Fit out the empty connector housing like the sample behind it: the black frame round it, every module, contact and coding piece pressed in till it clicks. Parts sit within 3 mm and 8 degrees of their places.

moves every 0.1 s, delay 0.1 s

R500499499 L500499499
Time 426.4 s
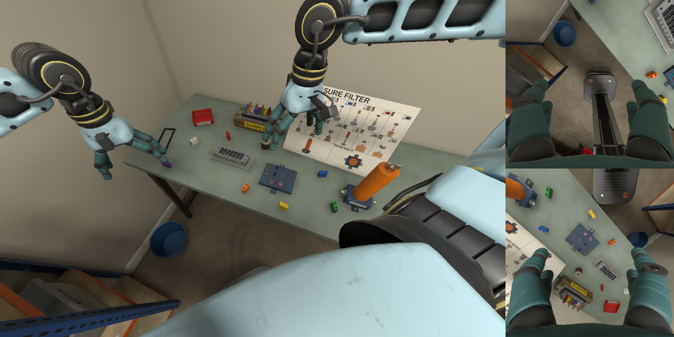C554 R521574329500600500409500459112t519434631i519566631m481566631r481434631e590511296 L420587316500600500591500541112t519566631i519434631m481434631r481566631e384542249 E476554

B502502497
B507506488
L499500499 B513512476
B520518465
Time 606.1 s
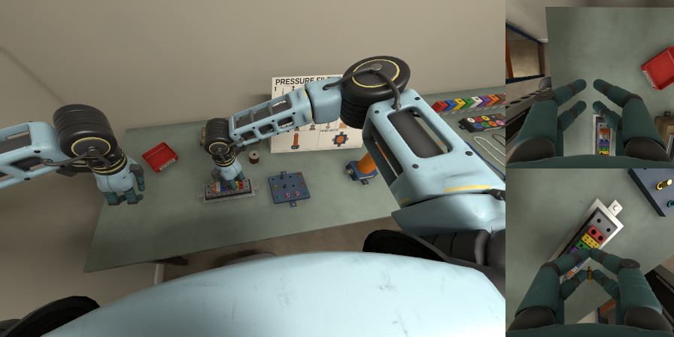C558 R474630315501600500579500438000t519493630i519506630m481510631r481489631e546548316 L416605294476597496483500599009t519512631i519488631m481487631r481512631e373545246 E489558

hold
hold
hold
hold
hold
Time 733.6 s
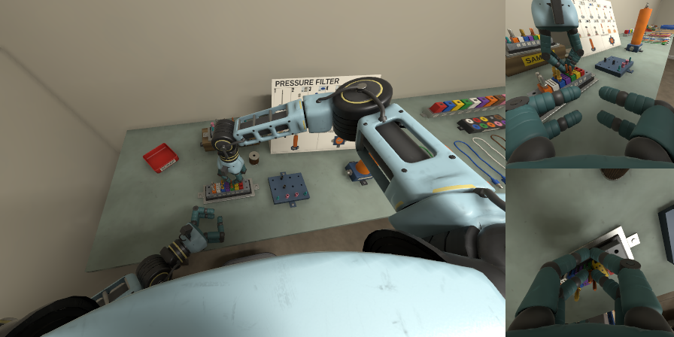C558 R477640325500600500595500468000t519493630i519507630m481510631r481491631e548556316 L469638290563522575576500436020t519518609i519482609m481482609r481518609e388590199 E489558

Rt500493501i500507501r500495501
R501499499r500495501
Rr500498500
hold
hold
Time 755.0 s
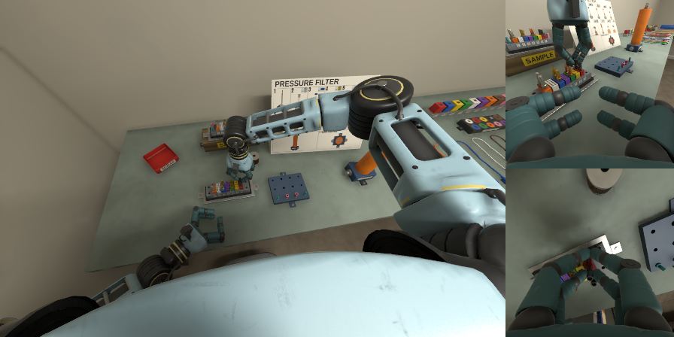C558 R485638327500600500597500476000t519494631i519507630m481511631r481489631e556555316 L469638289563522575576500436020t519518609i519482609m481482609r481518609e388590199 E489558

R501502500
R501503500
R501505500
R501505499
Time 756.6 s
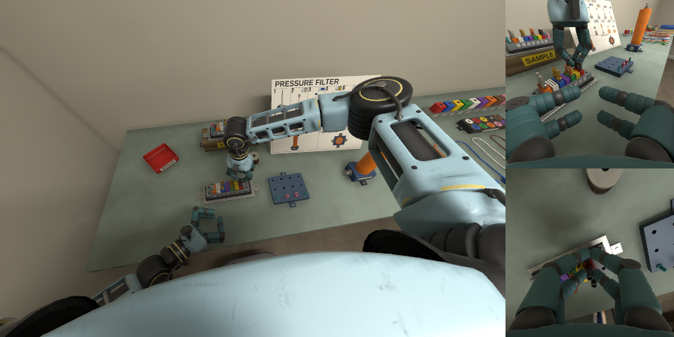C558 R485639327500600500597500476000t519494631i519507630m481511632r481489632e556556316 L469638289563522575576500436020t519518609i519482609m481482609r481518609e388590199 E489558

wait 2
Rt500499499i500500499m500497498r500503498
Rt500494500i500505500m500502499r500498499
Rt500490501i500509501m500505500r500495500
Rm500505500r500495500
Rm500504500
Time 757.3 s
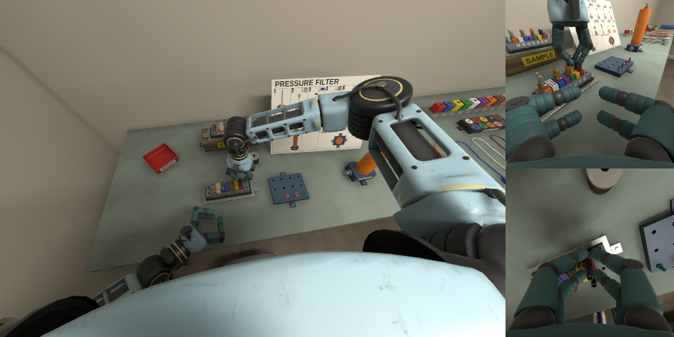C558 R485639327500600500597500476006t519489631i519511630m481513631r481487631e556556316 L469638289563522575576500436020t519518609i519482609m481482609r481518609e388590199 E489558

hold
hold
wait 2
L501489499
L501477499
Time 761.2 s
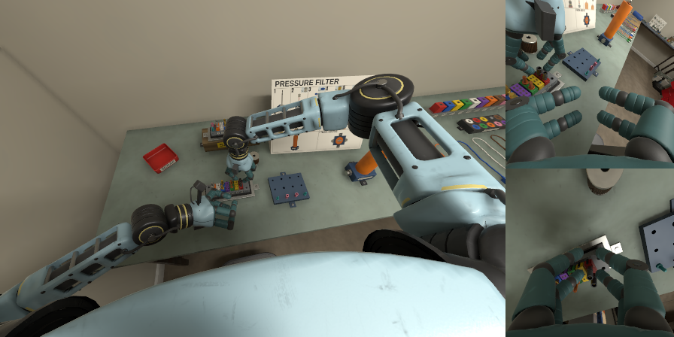C558 R485639327500600500597500476016t519484631i519516631m481517631r481483631e556555316 L483623292579552533558454433020t519518609i519482609m481482609r481518609e381589225 E489558

L474510502473498520500e487471544
L466507504474494522500e488466540
L458504506476490524500e489463535
L452500508478487525500e490460530
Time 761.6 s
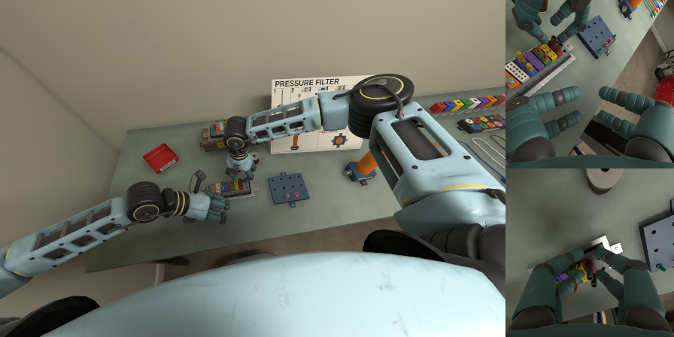C558 R485639327500600500597500476016t519484631i519516631m481517631r481483631e556555316 L474627293566573519569451447020t519518609i519482609m481482609r481518609e378582235 E489558

L448495509480484526500e492461525
L445490508482482526500e493460520
L445486508484480525500e494462515
L446483507486478524500e495464511
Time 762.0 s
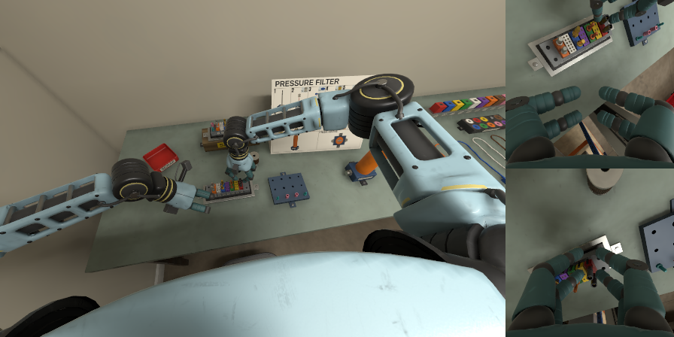C558 R485638327500600500597500476016t519484631i519516631m481517631r481483631e556555316 L454625295537592509591466475020t519518609i519482609m481482609r481518609e374565244 E489558

L449480505489478522500e497465508
L453478503491479520500e497468504
L458478502493480517500e498474501
L464479501494482515500e498477501
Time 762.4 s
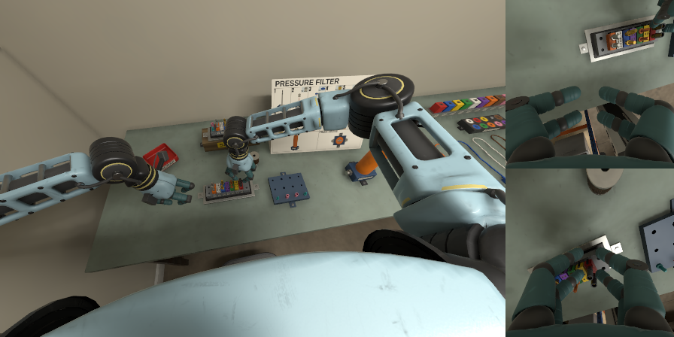C558 R485638327500600500597500476016t519484631i519516631m481517631r481483631e556555316 L440620297517598504599483498020t519518609i519482609m481482609r481518609e373557245 E489558

L470481500495484512500e499481501
L476484500496488510500e501486501
L483487499498491508500e501490501
L490492499499494505500e501493501
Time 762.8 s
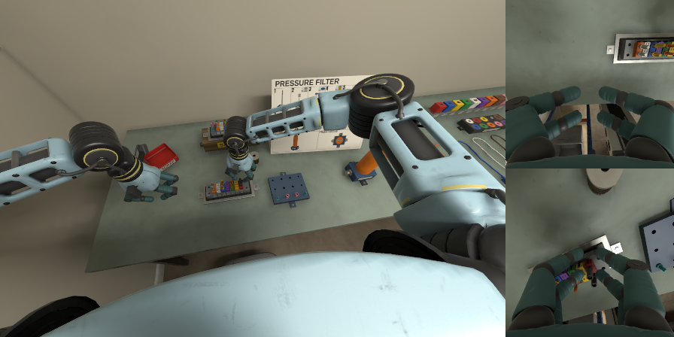C558 R485638327500600500597500476016t519484631i519516631m481517631r481483631e556555316 L429614297503600501599496516020t519518609i519482609m481482609r481518609e372551244 E489558

hold
L499497499
hold
L501499499
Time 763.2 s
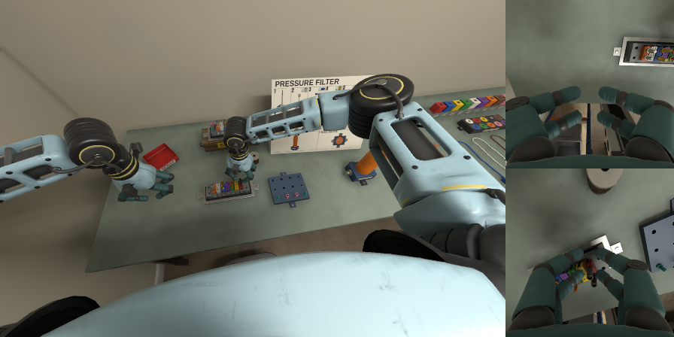C558 R485639327500600500597500476016t519484631i519516631m481517631r481483631e556555316 L427613297500600500598500520020t519518609i519482609m481482609r481518609e372549244 E489558

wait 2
R501486499t500503499i500496499m500496499r500504499 L490500499
R503473499500498500500t500506498i500491497m500491497r500509497 L477499498
R511466495500489500500t500503499i500496499m500496499r500504499 L460499498
R522469490500478500500t500505498i500492497m500492497r500508497 L447499497
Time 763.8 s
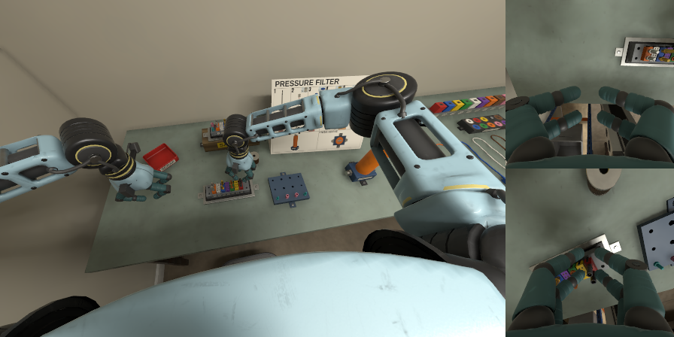C558 R485635326500600500597500477011t519486630i519513630m481514630r481486630e556553316 L424613297500600500598500520020t519518609i519482609m481482609r481518609e371549241 E489558

R533480484500468500500t500498501i500504501m500503501r500497501 L439502497500500501500
R540490481500462500500 L439507497
R544497480500458500500m500505502 L447515497
R546502478499457499500 L459522498
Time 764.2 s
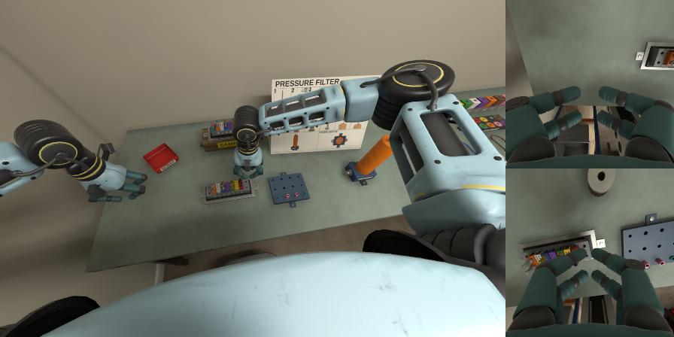C558 R495627322499600501599500511010t519487631i519512630m481512630r481488630e570548314 L404614296501600500598499520020t519518609i519482609m481482609r481518609e369551227 E489558

R546507478499457499500i500501501r500499501 L474524499
R544514477499458499500e537500486 L486522499
R539523479499463500500e528503488 L494514499500500501500
R531530483499471500500e520508491 L499507499
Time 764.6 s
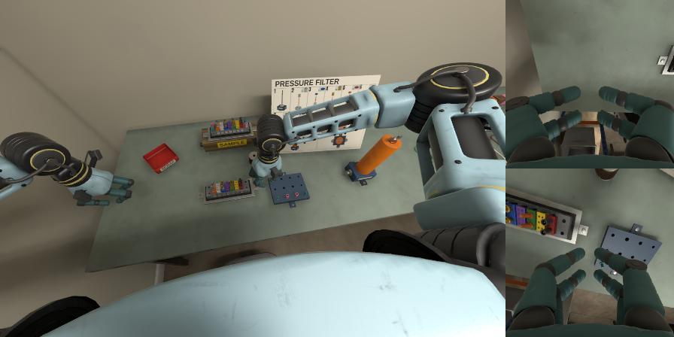C558 R508629316500600501586500551012t519486631i519514631m481514631r481486631e580547311 L395621296500600500598500520020t519518609i519482609m481482609r481518609e369552225 E489558

R521531488500481500500
R512528493
R505518496
R502510498500498500500
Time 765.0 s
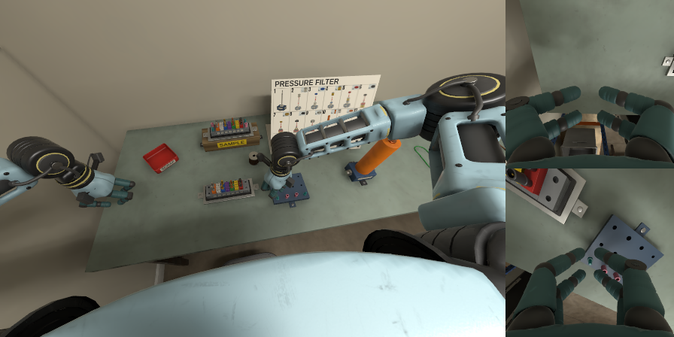C558 R515639312500600500570500572012t519486631i519514631m481514631r481486631e585550309 L395623296500600500598500520020t519518609i519482609m481482609r481518609e369552225 E489558

hold
hold
hold
R501505500
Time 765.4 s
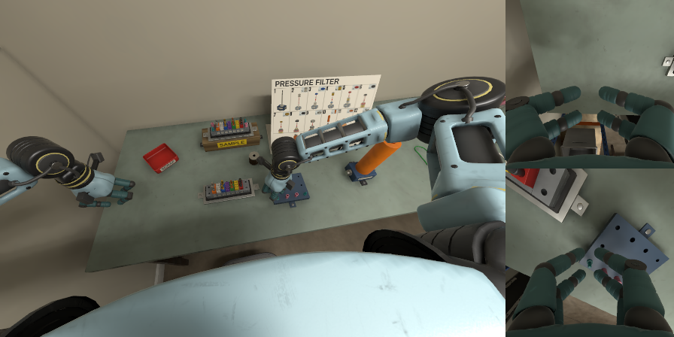C558 R516641312500600500569500573012t519486631i519514631m481514631r481486631e585551309 L395623296500600500598500520020t519518609i519482609m481482609r481518609e369552225 E489558

R501511500
R501515500
R501515499
R501512499
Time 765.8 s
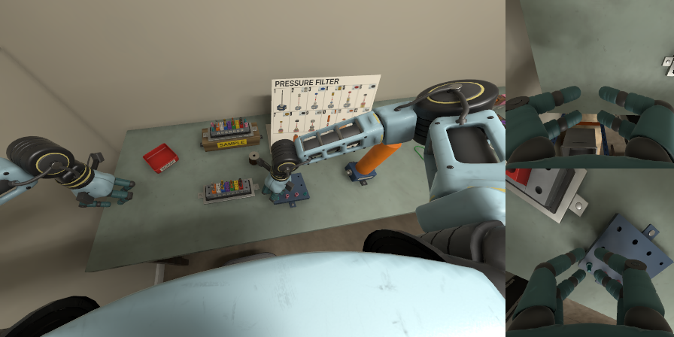C558 R516645312500600500569500573012t519486631i519514631m481514631r481486631e584553309 L395623296500600500598500520020t519518609i519482609m481482609r481518609e369552225 E489558

R501510499
hold
R501504499t500504500i500495500m500496500r500505500
hold
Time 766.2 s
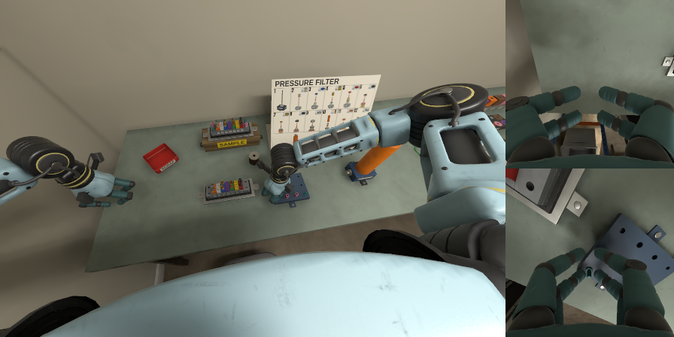C558 R516648312500600500569500573012t519486631i519514631m481514631r481486631e583555310 L395623296500600500598500520020t519518609i519482609m481482609r481518609e369552225 E489558

Rt500505500i500495500m500496500r500505500
Rt500505500i500495500m500496500r500506500
Rt500505500i500495500m500501500r500501500
Rt500503500i500497500m500499500r500502499
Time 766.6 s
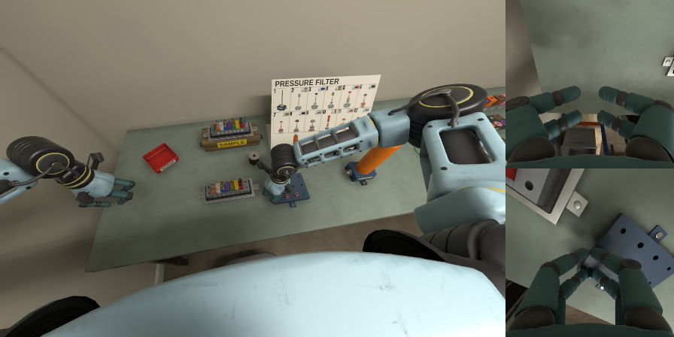C558 R516648312500600500569500573000t519492631i519508631m481511631r481490632e583555310 L395623296500600500598500520020t519518609i519482609m481482609r481518609e369552225 E489558

Rt500502499i500495498m500494498r500507497
Rt500505496i500490494m500488495r500513494
Rt500505497i500491495m500489496r500512495
R501496499t500501499i500497498m500495498r500506497
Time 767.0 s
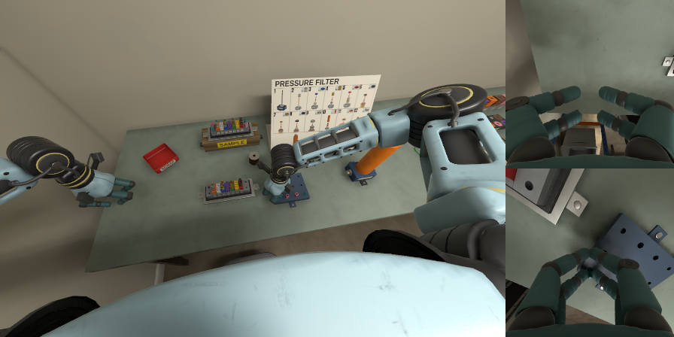C558 R516648312500600500569500573000t519494630i519506630m481510631r481491631e583555310 L395623296500600500598500520020t519518609i519482609m481482609r481518609e369552225 E489558

R501493499m500496498r500506498
R501488499i500498499
R500483499t500501500
R497474499
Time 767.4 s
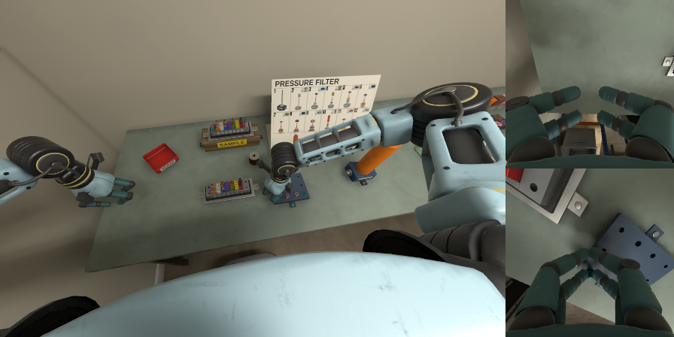C558 R516645312500600500569500573000t519493630i519506630m481510631r481491631e584554309 L395623296500600500598500520020t519518609i519482609m481482609r481518609e369552225 E489558

R491468498500498499500i500497498
R469470496500491499500
R447478492500483500500e450490519
R429488489500475500500i500497499e433498522 L500500499
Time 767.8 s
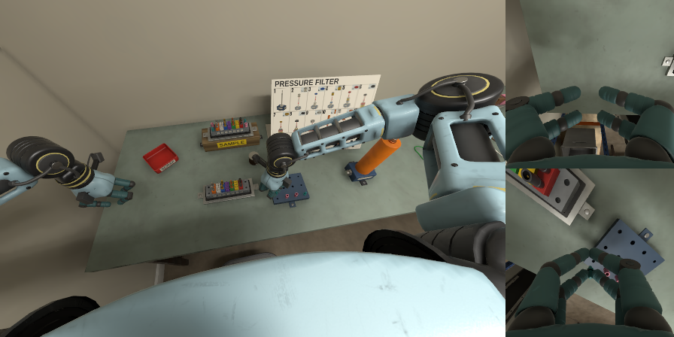C558 R508636311500600500563500578000t519493631i519506630m481511631r481491631e578550312 L394623296500600500598500520020t519518609i519482609m481482609r481518609e369552226 E489558

R422494487500469500500e423502518
R421498485500466500500
R422499484500464501500
R422499484499464501500
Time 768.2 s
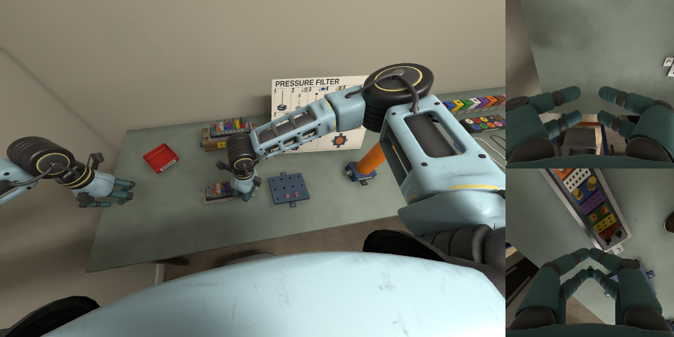C558 R484635307501600500532499595000t519493631i519506630m481511631r481491631e554551316 L395623296500600500598500520020t519518609i519482609m481482609r481518609e370552225 E489558

R423499484499465502500
R429500486500470502500
R438501488500476502500
R454506491501484501500
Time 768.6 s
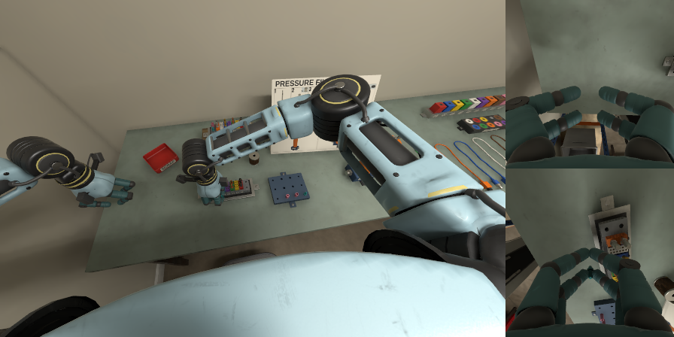C558 R463635303501600500501500600000t519493631i519506630m481511631r481491631e536554314 L395623296500600500598500520020t519518609i519482609m481482609r481518609e370552225 E489558

R470510494500490501500
R485509497
hold
hold
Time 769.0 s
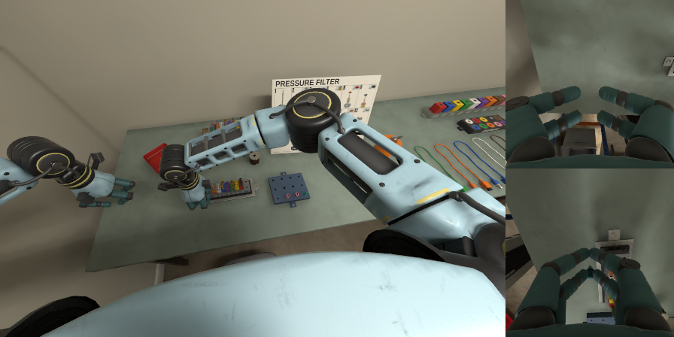C558 R452637301501600499489501599000t519493631i519506630m481511631r481491631e525558310 L395623296500600500598500520020t519518609i519482609m481482609r481518609e370552225 E489558

R501501500501500501500
hold
hold
hold
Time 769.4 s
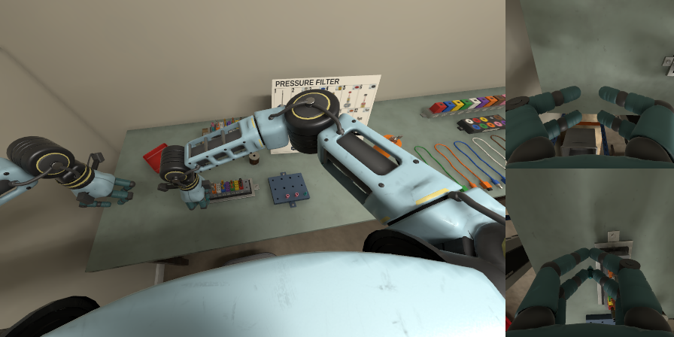C558 R452638301500600500489500599000t519493631i519506630m481511631r481491631e525558309 L395623296500600500598500520020t519518609i519482609m481482609r481518609e370552225 E489558

hold
R500499507
R499499514
R498499522
R497501525
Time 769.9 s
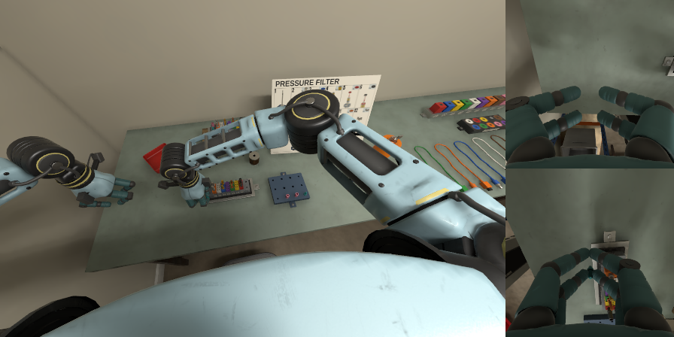C558 R451638305500600500489500599000t519493631i519506630m481511631r481491631e524558309 L395623296500600500598500520020t519518609i519482609m481482609r481518609e370552225 E489558

R498503521
R499506514
R500506506
R501506502
